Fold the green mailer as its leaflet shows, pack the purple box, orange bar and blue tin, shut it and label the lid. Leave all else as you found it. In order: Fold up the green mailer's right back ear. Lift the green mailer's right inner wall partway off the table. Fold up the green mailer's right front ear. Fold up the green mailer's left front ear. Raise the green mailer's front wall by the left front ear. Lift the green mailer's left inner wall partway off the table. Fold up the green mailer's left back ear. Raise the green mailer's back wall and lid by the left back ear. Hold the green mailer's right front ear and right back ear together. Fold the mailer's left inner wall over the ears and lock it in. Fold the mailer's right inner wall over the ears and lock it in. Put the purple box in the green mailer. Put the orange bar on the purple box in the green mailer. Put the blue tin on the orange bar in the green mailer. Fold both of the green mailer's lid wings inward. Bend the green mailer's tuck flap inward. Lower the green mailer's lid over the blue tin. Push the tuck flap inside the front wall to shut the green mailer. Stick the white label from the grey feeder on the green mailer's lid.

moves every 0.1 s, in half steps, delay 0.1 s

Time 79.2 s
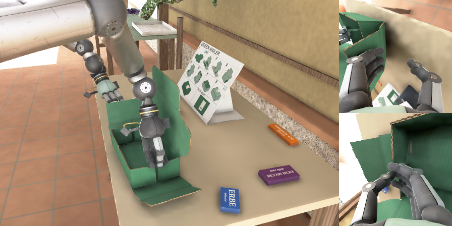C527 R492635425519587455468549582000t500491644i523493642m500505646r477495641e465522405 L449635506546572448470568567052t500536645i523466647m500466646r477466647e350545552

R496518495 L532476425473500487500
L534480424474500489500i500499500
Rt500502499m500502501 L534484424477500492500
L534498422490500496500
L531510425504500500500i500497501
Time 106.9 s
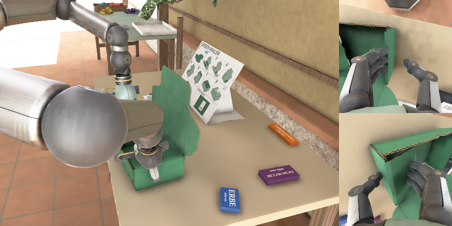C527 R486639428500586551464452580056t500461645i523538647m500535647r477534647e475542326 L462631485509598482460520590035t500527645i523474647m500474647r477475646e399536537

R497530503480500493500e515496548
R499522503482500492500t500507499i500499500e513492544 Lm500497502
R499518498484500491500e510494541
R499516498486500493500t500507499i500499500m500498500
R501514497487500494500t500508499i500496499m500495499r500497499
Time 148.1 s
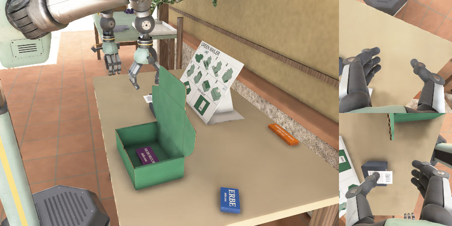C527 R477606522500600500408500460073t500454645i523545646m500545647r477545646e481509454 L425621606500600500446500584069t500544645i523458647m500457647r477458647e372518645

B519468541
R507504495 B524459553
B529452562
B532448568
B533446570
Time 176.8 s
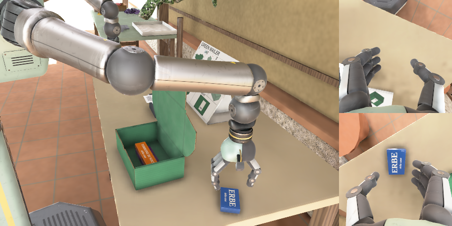C527 R547640407500600500401500512075t500453645i523546647m500546647r477546647e480549389 L437621571500600500447500585069t500544645i523458647m500457647r477458647e385518612

R499556498t500501500i500499500m500499500r500499500
R498542501t500504500i500496500m500496500r500496500
R496530501
R496514501t500503500i500499500m500499500r500499500
Rt500507500i500497500m500497500r500497500
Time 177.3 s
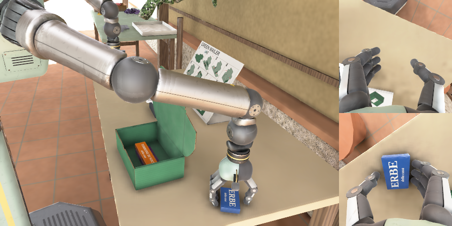C527 R547651406499600500401499515073t500454645i523544647m500544647r477544647e480553392 L437621571500600500447500585069t500544645i523458647m500457647r477458647e385518612

Rt500510499i500496500m500496500r500496500
R498512501
Rt500510499i500495500m500495500r500495500
R498512501499502498500t500509499i500494500m500493500r500493500
Ri500493500m500493500r500493500
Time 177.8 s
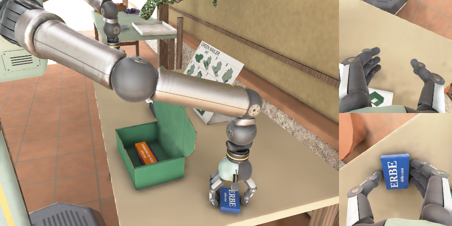C527 R547651406499600500401499515065t500460644i523543646m500543646r477543646e481554392 L437621571500600500447500585069t500544645i523458647m500457647r477458647e385518612

R500510500499500498500t500507500i500493500m500492500r500492500
Rt500507500i500492500m500492500r500492500
hold
R500504500t500507500i500493500m500493500r500493500 L499494498
R499474503 L497468499
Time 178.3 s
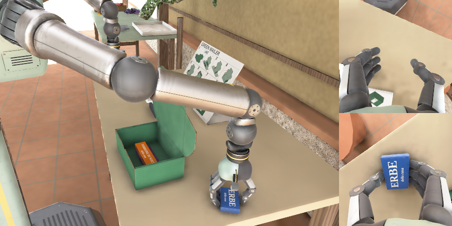C527 R547651407499600500401499515053t500466644i523537646m500537646r477538646e481554392 L437621571500600500447500585069t500544645i523458647m500457647r477458647e385518612

R497438508t500507499i500494500m500493500r500493500 L496442501
R489418532t500508499 L493430503
R481420561i500495499 L488434503e483452494
R477432582t500509498e513468510 L491458504e491462493
R477444589e516464517
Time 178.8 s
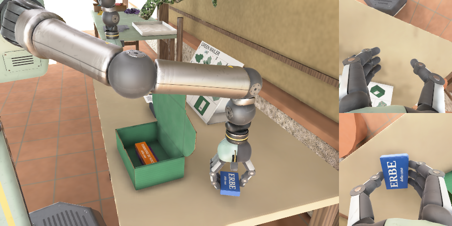C527 R545637414500600500401500515051t500466645i523535647m500535647r477535647e480548388 L436608571500600500447500585069t500544645i523458647m500457647r477458647e381509612

R479448592e521460526
R479448592e524460533
R476446591e526454537
R474446592e526454543
R476446591e524454549
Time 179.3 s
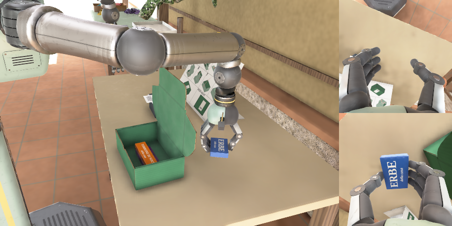C527 R540623439500600500401500515051t500466645i523535646m500535647r477535647e484537394 L436606571500600500447500585069t500544645i523458647m500457647r477458647e380508612

R476448591e523456553
R476448591e521454558
R477446593e519448564
R477446593e515442569
R475446594e509432576
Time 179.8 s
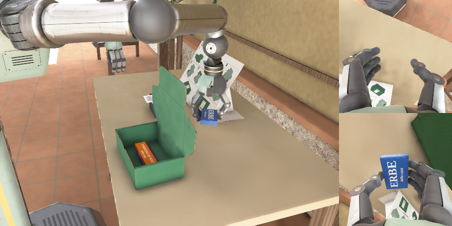C527 R533608466500600500401500515051t500466645i523535646m500535647r477535647e490520411 L436606571500600500447500585069t500544645i523458647m500457647r477458647e381507612

R467448591e502430575
R461450586e496432571
R450452585e490436566 L497498499
R439458578e490452556
R427464570e492468544
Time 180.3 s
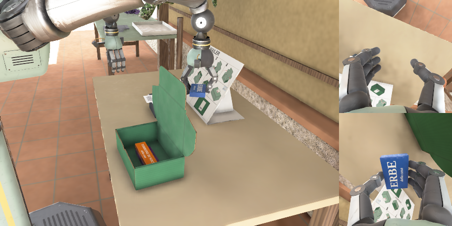C527 R523595490500600499401500515051t500466645i523535646m500535647r477535647e489503428 L436606571500600500447500585069t500544645i523458647m500457647r477458647e380508612

R419470562e488466539
R413474556e487468537
R407478552e491478536
R403480549e493486535
R404484545e487478537
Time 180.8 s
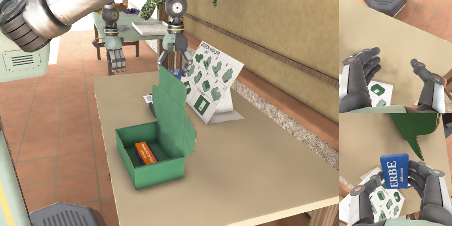C527 R503588505500600500401500515051t500466645i523535646m500535647r477535647e486496436 L436606572500600500447500585069t500544645i523458647m500457647r477458647e381507612

R401494533e484472535
R396506515e491484525
R402526492e502506510
R413544470e510518498
R428560453
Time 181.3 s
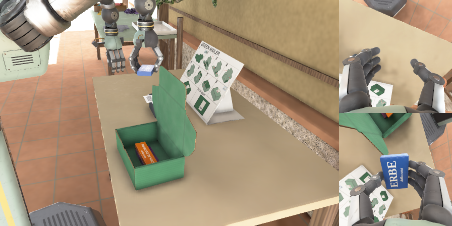C527 R473590511501600499401501515051t500466645i523535646m500535647r477535647e484493442 L436606572500600500447500585069t500544645i523458647m500457647r477458647e380508612

R444570447
R460582443e528558484
R479584448
R502590461
R520586475
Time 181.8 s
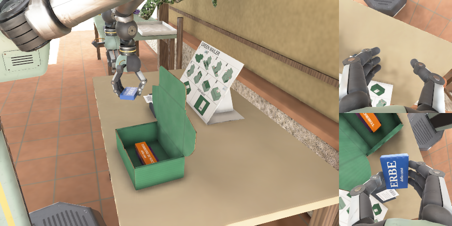C527 R463609499500600500401500515051t500466645i523535646m500535647r477535647e490504439 L436606572500600500447500585069t500544645i523458647m500457647r477458647e381508612

R519552488
hold
hold
hold
R497498499
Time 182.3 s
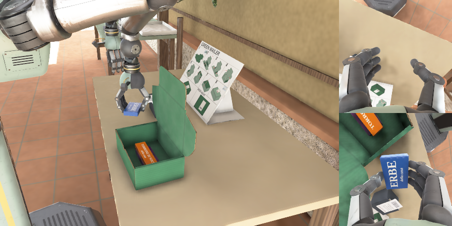C527 R466621496500600500401500515051t500466645i523535646m500535647r477535647e492512438 L436606572500600500447500585069t500544645i523458647m500457647r477458647e381508612

hold
R499500498
R501500497 L501498497
hold
hold
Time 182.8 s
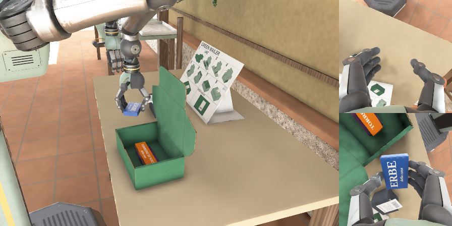C527 R466621496500600500401500515051t500466645i523535646m500535647r477535647e493513438 L436606571500600500447500585069t500544645i523458647m500457647r477458647e381507611

R497498499
hold
B498498499
B494491497
B487482493
L499496492 B480473490
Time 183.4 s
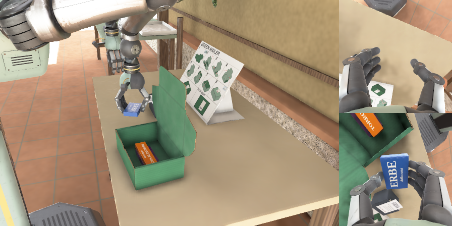C527 R466622494500600499401500515051t500466645i523535646m500535647r477535647e492512436 L436607570500600499447501585069t500544645i523458647m500457647r477458647e381507610

B474465487
B469458484
B465453482
B462449481
B462449481
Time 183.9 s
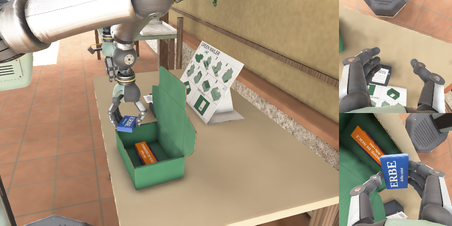C527 R464621463500600500402500520051t500466645i523535646m500535647r477535647e488512404 L439606540500600500452500588069t500544645i523458647m500457647r477458647e386507583

B462449480
B463450480
B465453482
B468458484
B473464486
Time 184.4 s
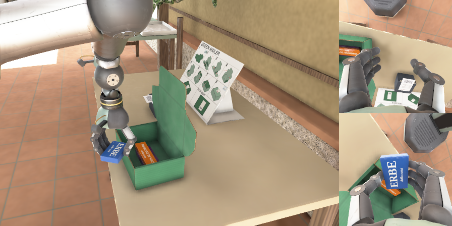C527 R459621418500600500404500528051t500466645i523535646m500535647r477535647e477513354 L440606497500600500459500591069t500544645i523458647m500457647r477458647e391508541

B479472489
B486480493
B493490496
hold
hold
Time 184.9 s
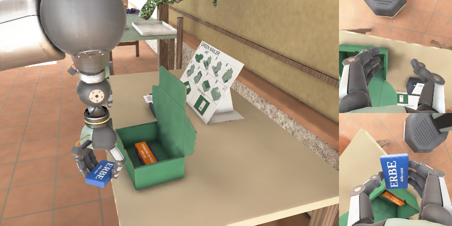C527 R456621400500600500405500531051t500466645i523535646m500535647r477535647e473513340 L439606480500600500461500592069t500544645i523458647m500457647r477458647e391508529

hold
hold
hold
hold
hold
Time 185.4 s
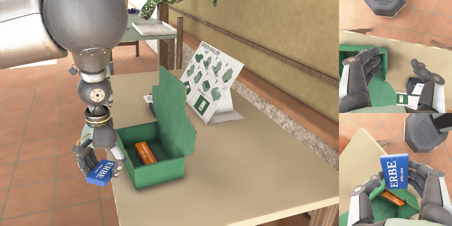C527 R456621401500600500405500531051t500466645i523535646m500535647r477535647e473512340 L439606481500600500462500592069t500544645i523458647m500457647r477458647e391507529

hold
R498498501
hold
R508500520500492500500
R528502560500476500500
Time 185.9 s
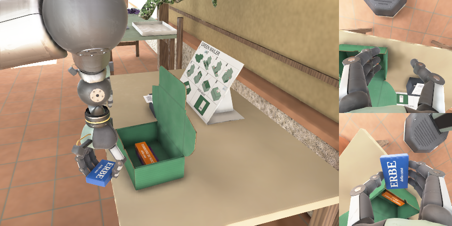C527 R456621401500600500405500531051t500466645i523535646m500535647r477535647e473512340 L439606481500600500462500592069t500544645i523458647m500457647r477458647e391508529

R543502591500466500500
R546500600500464500500i500496500m500495499
R546500598502462499500e495498590
R544502594501462497500
R545500592501464497500
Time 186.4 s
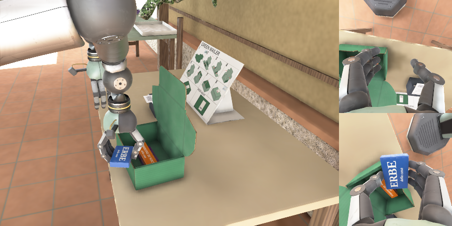C527 R467622424499600500400499502051t500466645i523535647m500535647r477535647e473513360 L440606481500600500462500592069t500544645i523458647m500457647r477458647e391507529

R544502594502464499500
R546502594502462499500
R547502597502462499500
R536498574501472497500
R516496535501486497500
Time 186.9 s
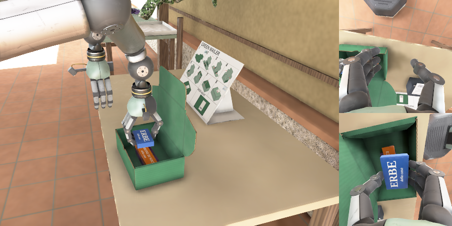C527 R481624452499600500407499465051t500466645i523535647m500535647r477535647e466516389 L439606481500600500462500592069t500544645i523458647m500457647r477458647e391507529

hold
hold
hold
hold
R497532497
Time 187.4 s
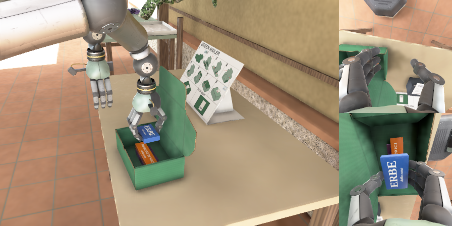C527 R482623454500600500408500461051t500466645i523535647m500535647r477535647e466516389 L439606481500600500462500592069t500544645i523458647m500457647r477458647e391507529

R494566496
R494576496e500552517
R497568497e498544516
R497550497e498538512
R497532497e499534507
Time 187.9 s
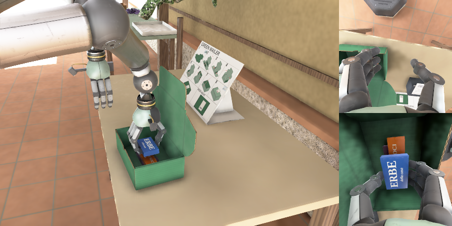C527 R481640454500600500408500461051t500466645i523535647m500535647r477535647e466528393 L439606481500600500462500592069t500544645i523458647m500457647r477458647e391508529

R499512498
Rt500506499i500497500m500496500
Rt500502500i500499500m500499500r500499500
Rt500499500i500501500m500501500r500501500
R499504496
